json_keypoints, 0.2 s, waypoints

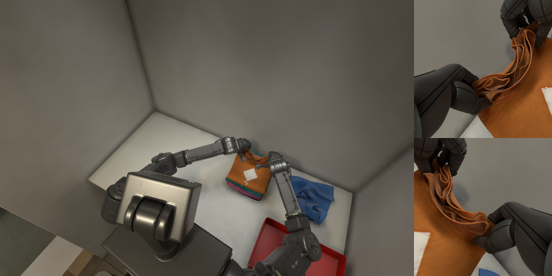R 658 -79 133, 14 6 -99, 93 32 16, 3, tips 14 33 104, 16 50 106, 3 47 105, -10 42 102, -23 44 92. L 650 50 135, 15 -4 -99, -97 21 -16, 2, tips 14 -34 104, 17 -49 106, 4 -47 106, -11 -42 103, -23 -42 92. Base. Camera 4 -150 1069, 52 35 -78, 55 -84 -1
{"right": {"points": [640.5, -86.1, 251.6, 646.9, -83.0, 131.2, 668.8, -75.5, 134.8], "thumb": [14.5, 32.5, 103.8], "index": [16.3, 49.9, 105.7], "middle": [2.7, 47.3, 105.0], "ring": [-10.3, 42.3, 102.2], "little": [-23.4, 43.8, 92.0]}, "left": {"points": [631.1, 54.9, 254.0, 638.9, 52.7, 133.8, 660.2, 48.2, 137.2], "thumb": [14.3, -33.6, 103.9], "index": [17.3, -49.2, 105.9], "middle": [3.6, -47.3, 105.7], "ring": [-10.8, -41.8, 102.7], "little": [-23.0, -42.2, 91.8]}, "base": [0.0, 0.0, 0.000]}

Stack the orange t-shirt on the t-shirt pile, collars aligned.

{"right": {"points": [658.3, -83.0, 233.2, 661.1, -81.6, 112.8, 679.9, -75.2, 114.9], "thumb": [15.3, 52.0, 95.3], "index": [16.5, 36.7, 100.7], "middle": [3.3, 42.2, 102.2]}, "left": {"points": [649.0, 53.9, 236.3, 652.1, 53.6, 115.9, 672.1, 49.7, 118.1], "thumb": [14.9, -53.8, 94.7], "index": [16.7, -34.5, 99.9], "middle": [3.8, -41.3, 102.6], "ring": [-10.7, -41.2, 102.5], "little": [-22.9, -42.2, 91.8]}, "base": [-0.2, 0.1, 0.000]}
